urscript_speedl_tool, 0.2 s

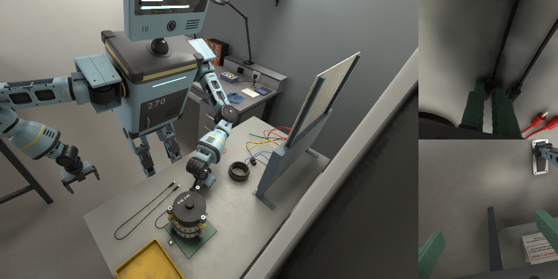R -544 846 566, 1 100 2, 72 -2 69, 110. L 58 797 581, 26 91 32, -77 0 63, 11. Base. Camera 1563, 6 66 75, 100 -9 0

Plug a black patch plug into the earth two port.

speedl(in_tool([0.000, 0.000, 0.000, 0.00, 0.00, 0.00]), a=5) # right
rq_move(0) # right
speedl(in_tool([-0.122, 0.012, -0.164, 0.20, -0.02, 0.48]), a=5) # left
rq_move(254) # left
set_base([0.000, 0.000, 0.00])
